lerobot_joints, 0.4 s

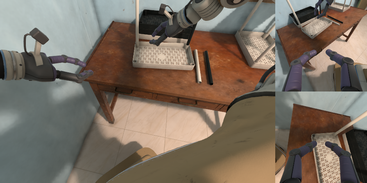R joints -18 133 -6 118 -3 -1 -173, 487 -385 195, 66 24 -71, 59 -76 29, 22, tips 0 -20 146, 0 19 147. L joints 75 13 -46 99 -77 -10 168, 419 -62 238, 13 -80 -59, -99 -13 -5, 26, tips 0 21 146, 0 -21 147. Torso joints 385. Camera 94 -42 515, 48 -32 -82, -55 -83 0
{"right_j1.pos": -18.1, "right_j2.pos": 133.0, "right_j3.pos": -6.1, "right_j4.pos": 118.5, "right_j5.pos": -2.7, "right_j6.pos": -1.2, "right_j7.pos": -173.4, "right_grip.pos": 18, "right_thumb_x.pos": 0.0, "right_thumb_y.pos": -20.0, "right_thumb_z.pos": 146.3, "right_index_x.pos": 0.0, "right_index_y.pos": 18.8, "right_index_z.pos": 146.9, "left_j1.pos": 74.9, "left_j2.pos": 12.9, "left_j3.pos": -45.9, "left_j4.pos": 98.9, "left_j5.pos": -76.7, "left_j6.pos": -9.7, "left_j7.pos": 167.7, "left_grip.pos": 20, "left_thumb_x.pos": 0.0, "left_thumb_y.pos": 21.3, "left_thumb_z.pos": 146.4, "left_index_x.pos": 0.0, "left_index_y.pos": -20.8, "left_index_z.pos": 146.9, "t1.pos": 384.5}

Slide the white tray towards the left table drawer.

{"right_j1.pos": -15.3, "right_j2.pos": 133.7, "right_j3.pos": -7.7, "right_j4.pos": 119.6, "right_j5.pos": -1.9, "right_j6.pos": -1.2, "right_j7.pos": -173.2, "right_grip.pos": 17, "right_thumb_x.pos": 0.0, "right_thumb_y.pos": -19.9, "right_thumb_z.pos": 146.3, "right_index_x.pos": 0.0, "right_index_y.pos": 18.7, "right_index_z.pos": 147.3, "left_j1.pos": 75.9, "left_j2.pos": 12.3, "left_j3.pos": -44.5, "left_j4.pos": 100.0, "left_j5.pos": -78.4, "left_j6.pos": -10.4, "left_j7.pos": 168.9, "left_grip.pos": 20, "left_thumb_x.pos": 0.0, "left_thumb_y.pos": 21.3, "left_thumb_z.pos": 146.4, "left_index_x.pos": 0.0, "left_index_y.pos": -21.2, "left_index_z.pos": 147.0, "t1.pos": 341.2}
